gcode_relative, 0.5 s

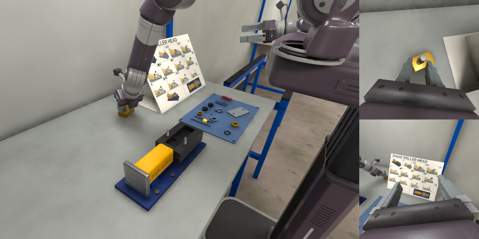R 325 -223 317, 94 26 -22, 31 -92 25, 94. L 616 209 36, 55 -20 -81, -34 -94 0, 35. Base. Camera 51 680 448, 45 -71 -54, -83 -56 6

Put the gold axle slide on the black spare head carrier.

T2 G91 G1 X-0.2 Y-0.3 Z4.9 A0.0 B0.1 C-0.6 S0.0
